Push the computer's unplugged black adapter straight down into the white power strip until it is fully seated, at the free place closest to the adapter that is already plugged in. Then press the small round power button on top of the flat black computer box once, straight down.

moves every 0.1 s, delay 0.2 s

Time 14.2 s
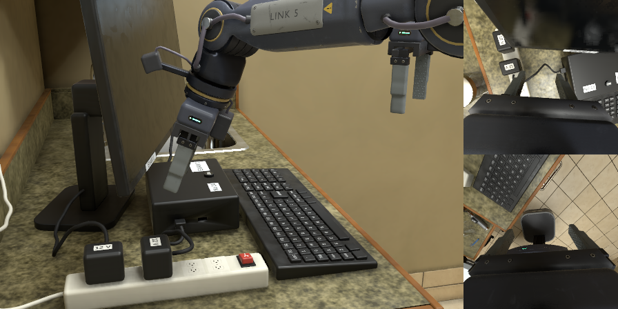C518 R575550462500600500555500584110e653486463 L484570439462592510515496599060e562506379

L512489541502518507500
L512497542502518507460
L512504542502518506460
L512508545503518506471
L513512547503519506500
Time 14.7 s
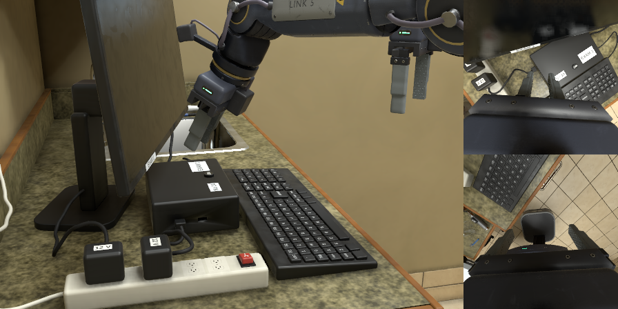C518 R575550462500600500555500584110e653486463 L490564459458588524544496590029e564506384

L513514548502519506500
L507518545502516506500
L501520539502512505500
L496520528
L493517517501502501500
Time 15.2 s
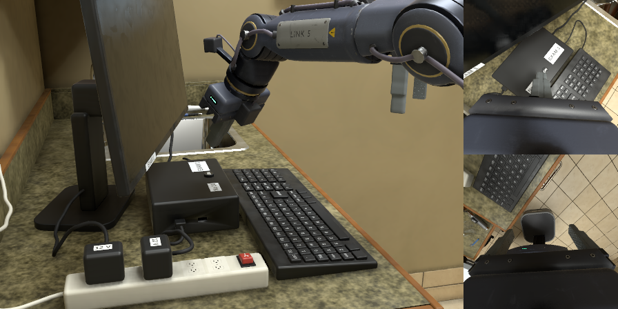C518 R575550462500600500555500584110e653486463 L495572485460582542572500569000e562515394

L495509507
L498502501
L501499499500500500500
L501499499
hold
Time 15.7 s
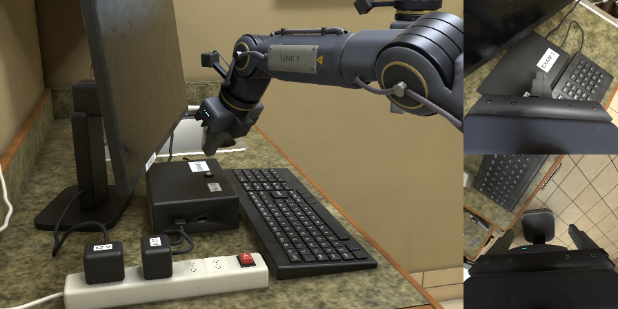C518 R575550462500600500555500584110e653486463 L493578492461581544575500567000e560524401

hold
L500507499
L498514498
L498518498
L499516499
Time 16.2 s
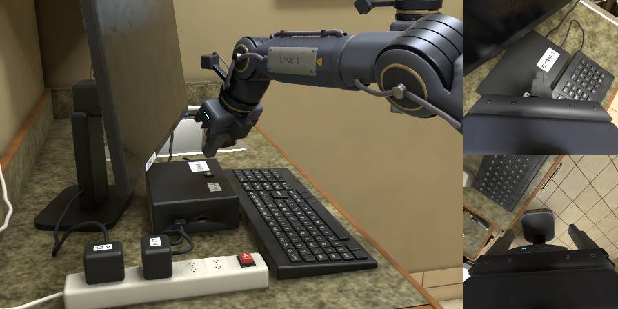C518 R575550462500600500555500584110e653486463 L493579492461581544575500567000e560525401

L501512499
L501509499
L501507498
L501507499
L501505499
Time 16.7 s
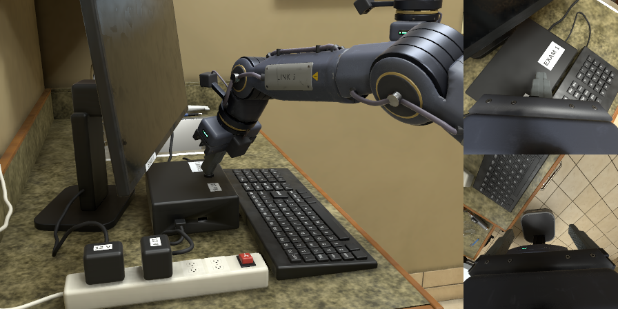C518 R575550462500600500555500584110e653486463 L492587492461581544575500567000e559527402

hold
hold
L501496499
L502485498499500499510
L504473495500500500508
L509467490500500500534
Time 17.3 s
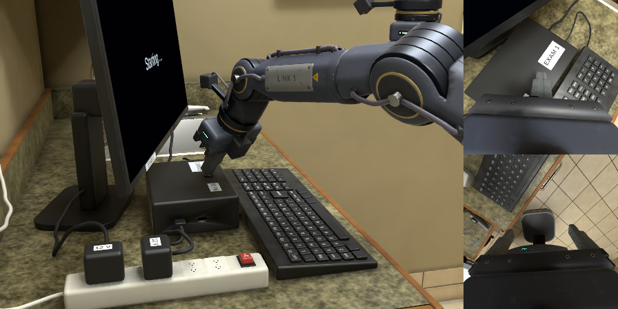C518 R575550462500600500555500584110e653486463 L492586492461581544575500567000e559527402

L517469482
L524472474500500500540
L527476471500500500540e511462466
L526479472500500500540
L520483478500500500538
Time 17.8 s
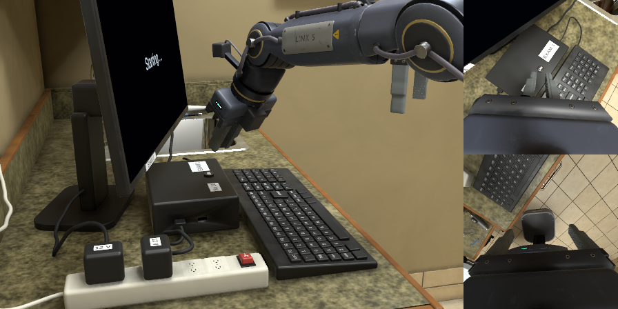C518 R575550462500600500555500584110e653486463 L499572483461581544574500567024e563513393

L515488484
L508494492
hold
hold
hold
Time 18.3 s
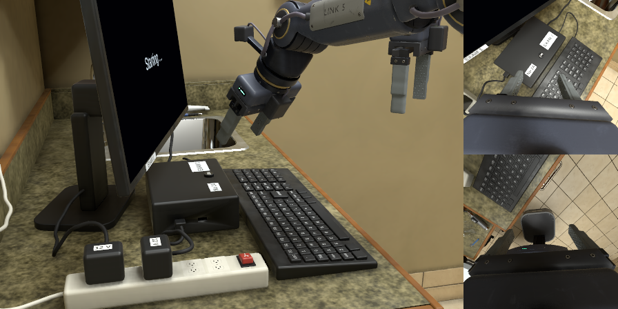C518 R575550462500600500555500584110e653486463 L507565475460581544574500567070e567502382

L501499499
hold
hold
hold
hold
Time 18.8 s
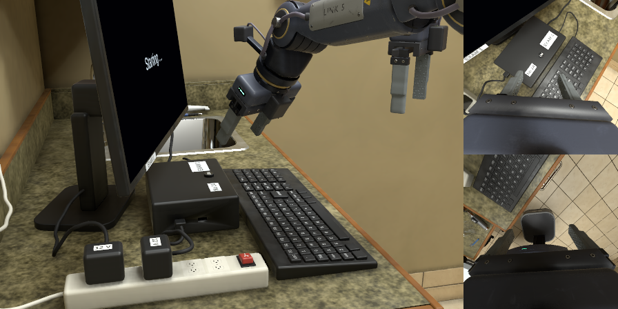C518 R575550462500600500555500584110e653486463 L507565475461581544574500567070e567502382

hold
hold
hold
hold
hold
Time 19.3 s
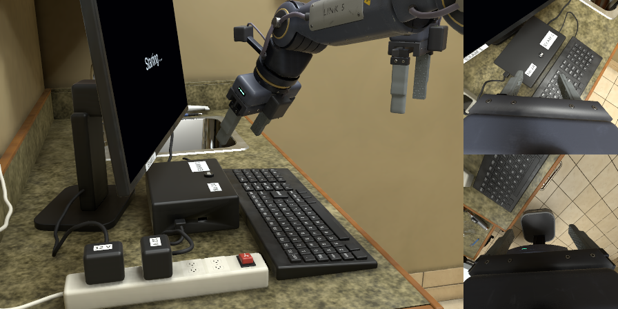C518 R575550462500600500555500584110e653486463 L507565475461581544574500567070e567502382

done
